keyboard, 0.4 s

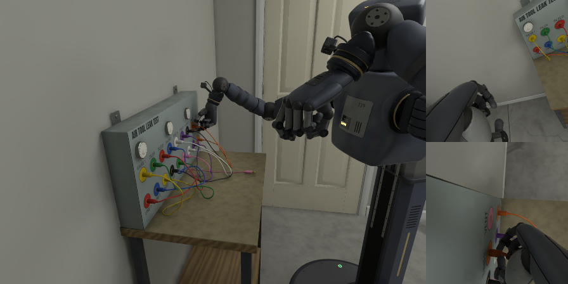R -102 345 1126, -74 47 -49, 24 86 45, 0, tips 11 41 103, 18 62 109, 6 45 63, -10 42 56, -22 42 51. L 161 180 461, -1 100 0, 99 1 15, 11, tips 18 -28 106, 17 -66 108, 6 -43 74, -10 -40 66, -22 -39 59. Base. Camera 1369, -2 35 94, 100 5 0

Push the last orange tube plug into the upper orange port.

R> d10 f2 s3 l1 thumb -3 -21 15 index -5 20 15 middle 0 -2 7 ring 0 -1 5 little 0 -1 3 L> x1
